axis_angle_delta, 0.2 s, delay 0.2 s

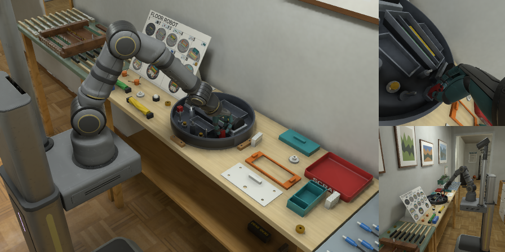R 484 -161 66, -4 -10 -99, 100 -5 -4, 16, tips 13 25 104, 18 53 105, 3 54 105. Base. Camera -352 -958 922, 53 61 -59, 76 -65 1

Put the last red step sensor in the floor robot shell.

position: -0.3 -0.5 -0.4; rotation: 0.71 -0.70 0.00 6.5; gripper: 0.1; thumb: 0.1 1.0 -0.3; index: 0.0 -0.6 -0.2; middle: 0.0 -0.3 -0.1
base: 0.0 0.0 0.0
